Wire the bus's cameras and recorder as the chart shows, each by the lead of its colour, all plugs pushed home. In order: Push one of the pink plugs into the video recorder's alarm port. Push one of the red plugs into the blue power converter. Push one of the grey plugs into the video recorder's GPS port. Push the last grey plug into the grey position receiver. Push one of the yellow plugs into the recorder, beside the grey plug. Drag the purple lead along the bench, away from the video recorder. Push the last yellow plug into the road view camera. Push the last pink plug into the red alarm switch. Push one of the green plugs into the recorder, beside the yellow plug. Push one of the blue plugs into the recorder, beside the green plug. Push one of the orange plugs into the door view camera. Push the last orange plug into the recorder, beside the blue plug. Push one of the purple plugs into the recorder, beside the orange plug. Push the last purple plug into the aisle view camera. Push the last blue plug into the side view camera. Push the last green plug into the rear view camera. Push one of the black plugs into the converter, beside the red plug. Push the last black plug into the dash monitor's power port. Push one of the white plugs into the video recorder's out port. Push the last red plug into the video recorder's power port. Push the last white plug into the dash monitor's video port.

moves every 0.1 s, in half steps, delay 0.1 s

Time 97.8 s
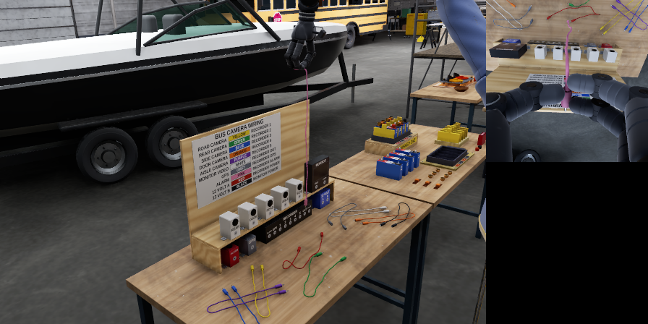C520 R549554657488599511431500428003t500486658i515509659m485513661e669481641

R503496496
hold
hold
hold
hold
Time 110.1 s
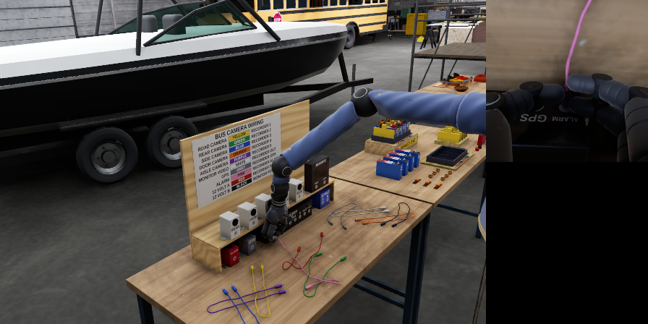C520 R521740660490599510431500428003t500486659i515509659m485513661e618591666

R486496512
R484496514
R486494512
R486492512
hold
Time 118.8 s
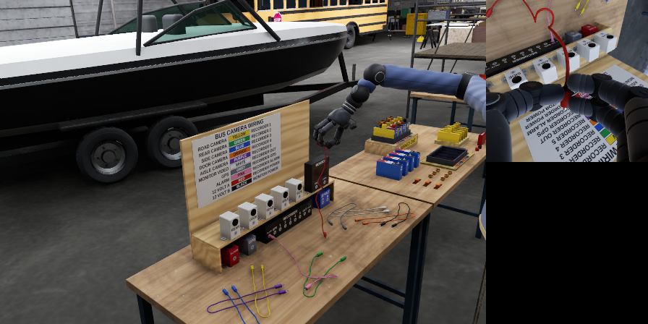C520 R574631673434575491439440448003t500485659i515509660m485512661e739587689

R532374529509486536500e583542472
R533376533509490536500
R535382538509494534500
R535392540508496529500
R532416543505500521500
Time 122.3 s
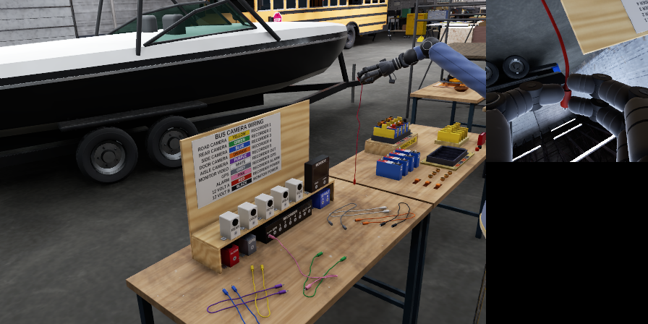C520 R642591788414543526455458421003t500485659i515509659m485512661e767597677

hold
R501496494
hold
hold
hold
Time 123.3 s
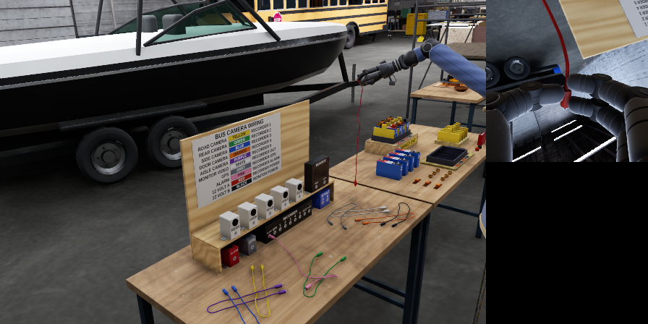C520 R641597784415546526454459421003t500485659i515509659m485512661e771599675

R503594438493498477500e515506492
R501598437494498475500e513498494
R501600439492498473500e509490495
R499602439492498471500e502490498
R496602443492498471500e493488505
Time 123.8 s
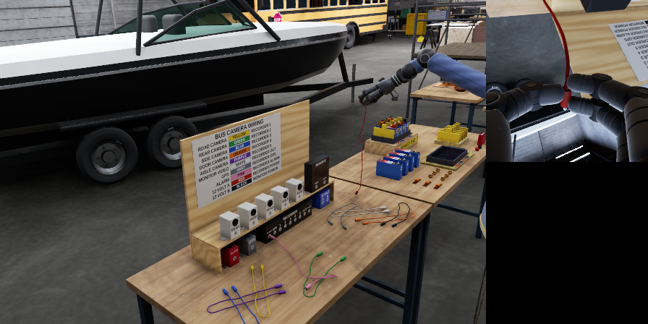C520 R642623769427564523446466423003t500485659i515509659m485512661e776599672

R492604446492500473500e489486508
R488604448492500471500e480482513
R483604449492498471500e469482520
R477604450492498471500e458480526
R475606454492500471500e447476532
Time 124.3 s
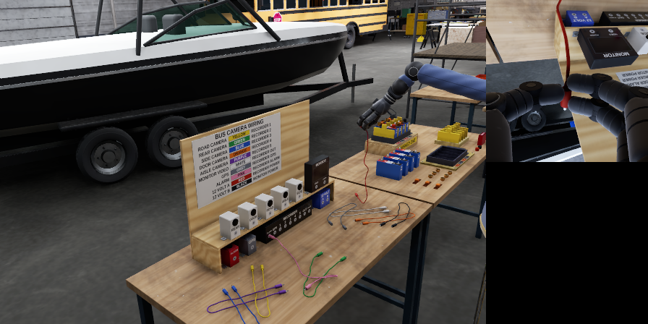C520 R640651755445582518439475425003t500485659i515509659m485512661e771596675

R468606457492500471500e436474535
R466604458494500473500e428476538
R463604460494500473500e417480538
R461604462494500471500e403478542
R457602463496498471500e389480542
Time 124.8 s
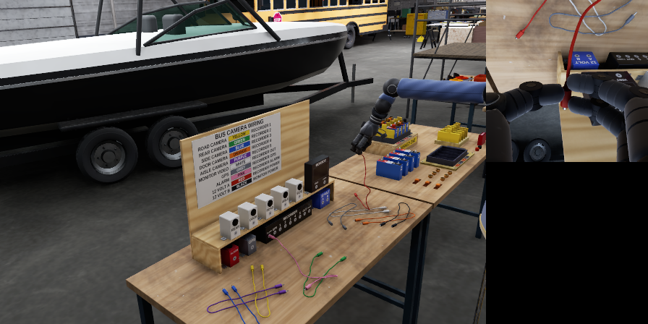C520 R631680745467594512434487426003t500485659i515509659m485512661e753590684

R455606463496498471500
R450600468498500475500
R450602468499502480500
R448602470500500488500
R447600474
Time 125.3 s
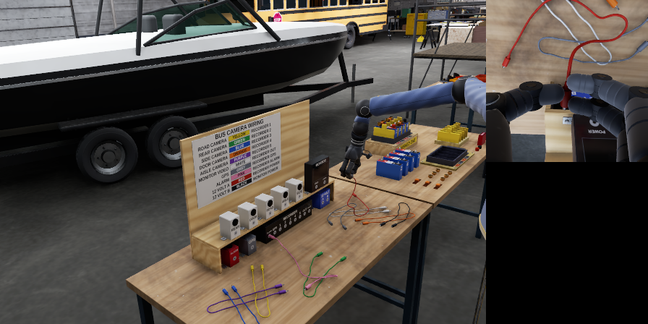C520 R619709737489599510433500426003t500485659i515509659m485512661e723588692

R445598478e405514512
R442596481
R441586489
R446578494
R457552502
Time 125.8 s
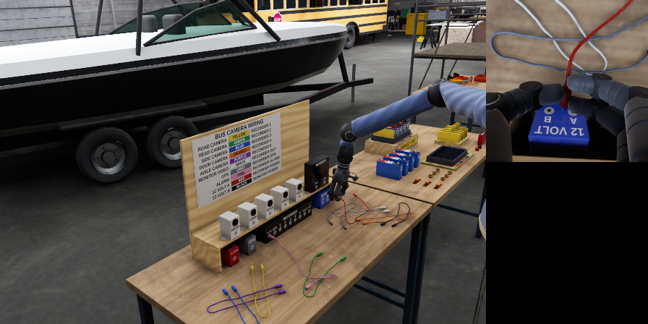C520 R604735733490599509433500426003t500485659i515509659m485512661e700593693

R473528506
R487506504
hold
R500494498
hold
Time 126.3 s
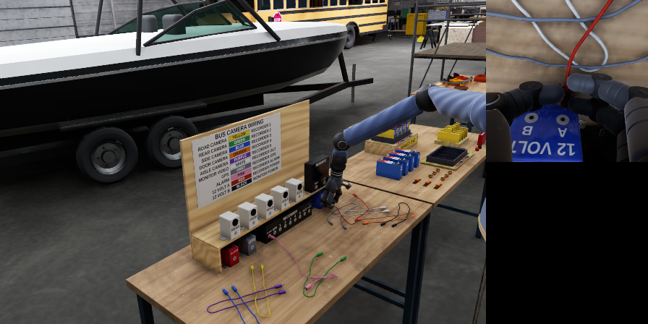C520 R599741734489599510433500426003t500485659i515509659m485512661e695595693

hold
hold
hold
R502496498
hold
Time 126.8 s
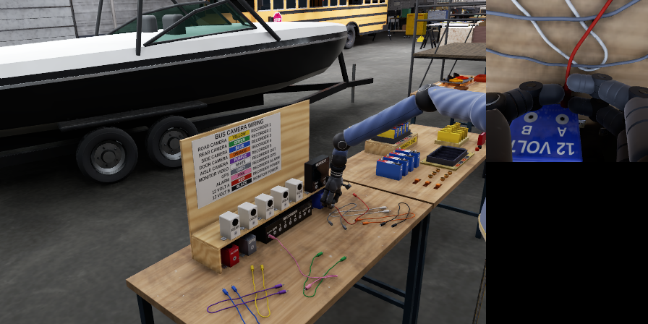C520 R599741734489599510433500426003t500485659i515509659m485512661e695595693

hold
hold
R495492503
R491490509
R488490510
R490494511
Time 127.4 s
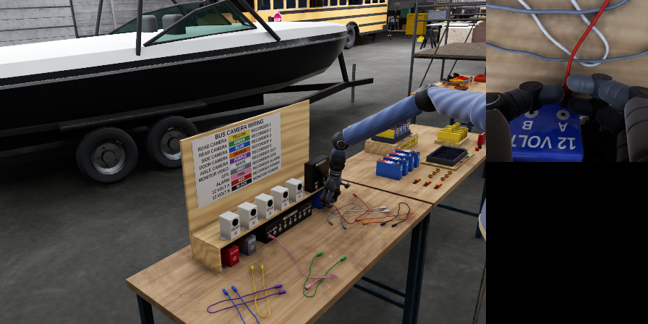C520 R597740736489599510433500426003t500485659i515509659m485512661e693595693

R493498509
R493502507
R493500505
R491496505
hold
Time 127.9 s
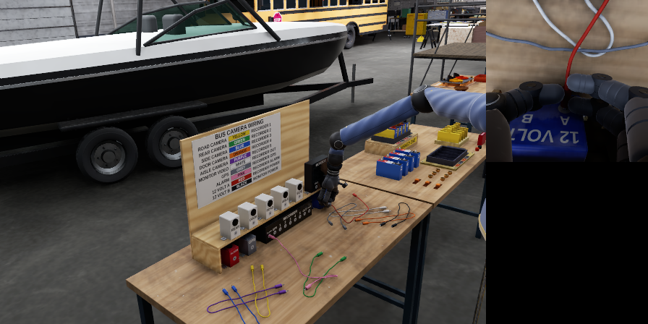C520 R595741738489599509433500426003t500485659i515509659m485512661e690596693

hold
hold
hold
R495494503
R491494507
R489494508e472504498
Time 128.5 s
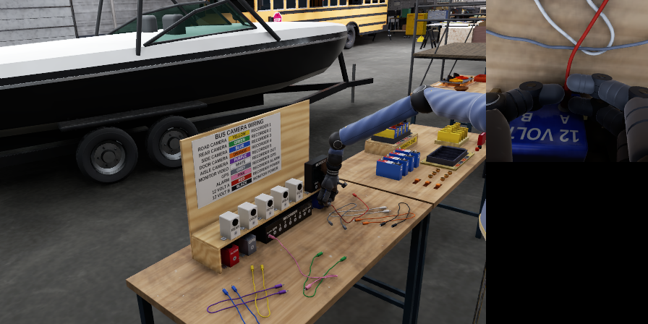C520 R595741739490599509433500426003t500485659i515509659m485512661e689597693

R486494510e470504498
R486494510e474502496
R486494510
R484494512
R484494514
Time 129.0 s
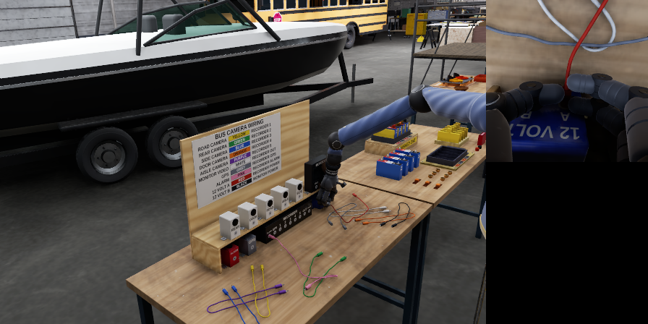C520 R594741740490599509433500425003t500485659i515509659m485513661e687596692

hold
hold
R489494508t500513492i500491495m500488493
R493494503t500505496i500499498m500496496
R496494499t500495499i500509500m500506498
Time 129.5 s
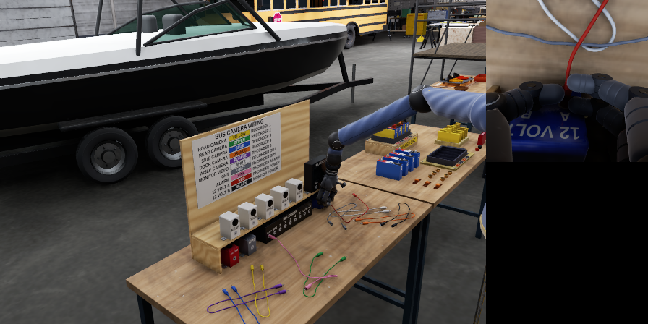C520 R594741740489599510433500425003t500485659i515509659m485513661e687596692

R498492498t500492500i500512501m500509499
Rt500491501i500513502m500510501
R499488494i500506501m500510502
R505476481500498500500t500498500m500510502
R515464468500490500500m500509502
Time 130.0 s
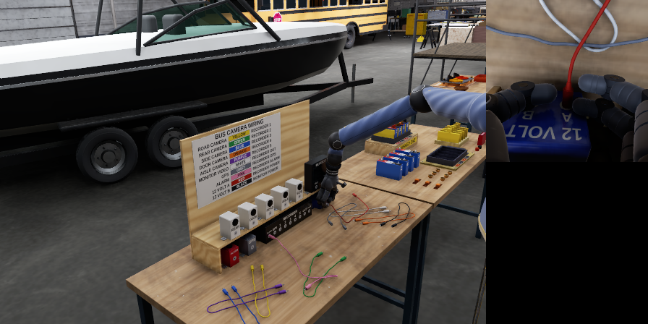C520 R594740739489599510434500425023t500476658i515522660m485522660e689595693

R527456452500468500500m500503501
R529456440498446502500m500498500
R523464439498430502500m500496500
R512474445498422500500
R503484452498420500500
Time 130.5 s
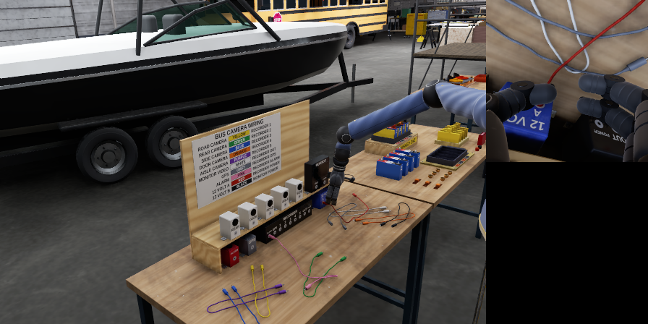C520 R600731725486599503476500403023t500476658i515522660m485522660e703591693

R499488455496420499500e488492500
R498490459496418499500e478492501
R496490461496420499500e472494498
R496494461496420499500e464500499
R495494463498420500500e455496501
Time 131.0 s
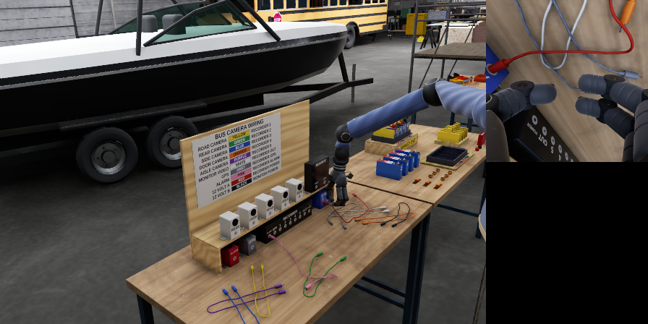C520 R599730715489599491546497411023t500476658i515522660m485522660e700589694

R493496463498420500500e452494497
R491494464498420498500e442496497
R491496464498420498500e437498499
R489496464498420498500e440506495
R491500462500420498500
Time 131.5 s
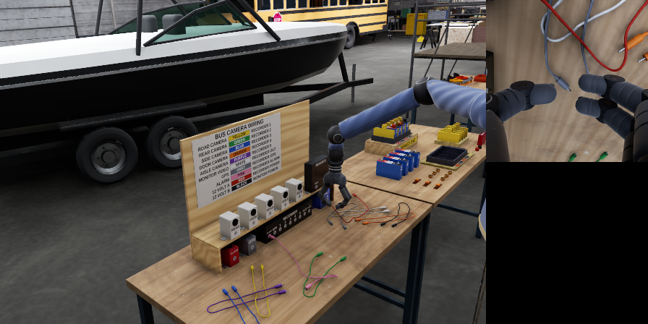C520 R597729706499599484593495464023t500476658i515522660m485522660e689588693

R490502460500422498500
R489504462500428498500
R487504464500436498500
R492508473500452498500
R495510481500470498500e471516492
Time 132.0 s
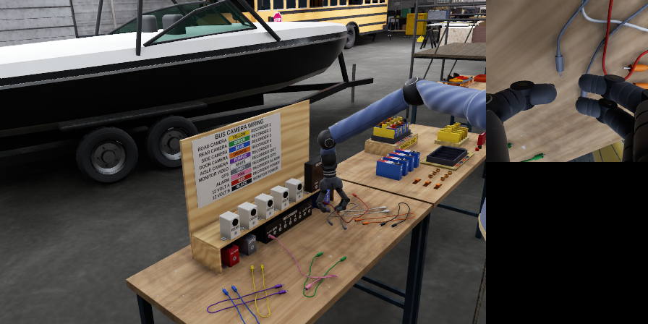C520 R594732697510599487597493524023t500476658i515522660m485522660e677587691

R499506492500486500500e484518498
R501502496500496500500e488514498
hold
hold
R499508506500502500500
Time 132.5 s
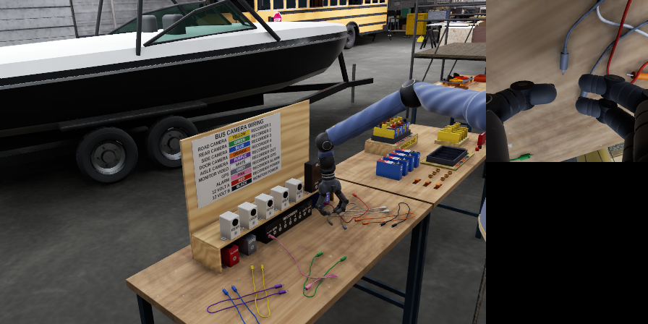C520 R594733697511599488595493530023t500476658i515522660m485522660e676589691

R495522518
R494538523500504500500
R494544523
R495542518
R499536510
